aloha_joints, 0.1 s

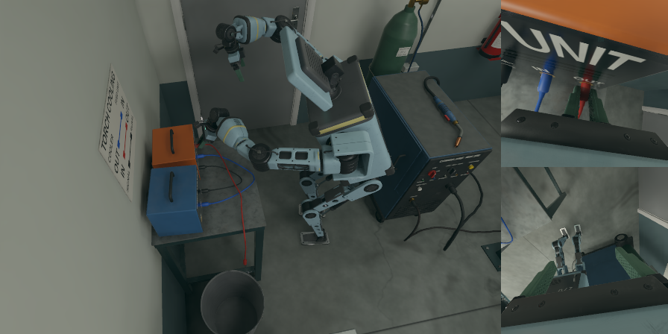R joints 153 36 -104 76 -53 115 -136, 497 -250 1131, -30 1 -95, 0 -100 -1, 110. L joints 108 -2 -78 56 -137 82 -110, 703 2 878, 52 13 -84, 23 -97 -1, 17. Torso joints 369. Base. Camera 412 1012 2049, 2 -60 -80, -100 -3 -1
[1.893, -0.034, -1.359, 0.969, -2.395, 1.440, -1.922, 0.15, 2.668, 0.621, -1.810, 1.328, -0.919, 2.013, -2.372, 1.00, 0.369, 0.000, 0.000, 0.000]

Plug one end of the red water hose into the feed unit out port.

[1.890, -0.029, -1.366, 0.988, -2.410, 1.437, -1.904, 0.00, 2.668, 0.621, -1.810, 1.328, -0.919, 2.013, -2.372, 1.00, 0.369, 0.000, 0.000, 0.000]
